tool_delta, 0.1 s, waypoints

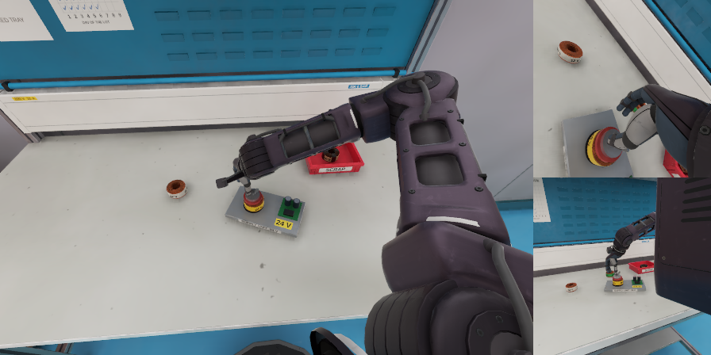R -61 471 399, 0 100 0, -37 0 93, 40, tips 11 11 104, 20 64 105, 5 64 105, -8 34 55, -18 33 50. Base. Head -28 48. Camera 555, 0 74 67, 100 0 0

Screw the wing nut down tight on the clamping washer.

R497510500500500500485t504507500i500500500m500500500r500501499l500500500 B500500501 E503500
